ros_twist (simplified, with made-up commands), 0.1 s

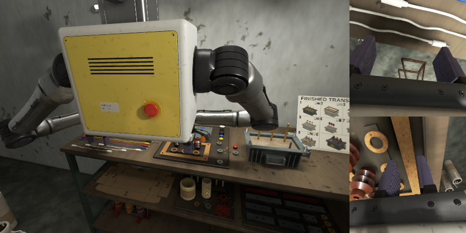R 315 -88 68, 0 -1 -100, -100 7 0, 30. L 311 440 61, 0 0 -100, 0 -100 0, 94. Base. Camera -451 -207 573, 90 22 -38, 22 -97 -4

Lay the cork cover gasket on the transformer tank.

right_twist: {linear: {x: -0.002, y: 0.009, z: -0.095}, angular: {x: 0.07, y: -0.05, z: 0.08}}
right_gripper: {position: 0.030}
left_twist: {linear: {x: 0.000, y: 0.000, z: 0.000}, angular: {x: 0.00, y: 0.00, z: 0.00}}
left_gripper: {position: 0.094}
cmd_vel: {linear: {x: 0.000, y: 0.000}, angular: {z: 0.00}}
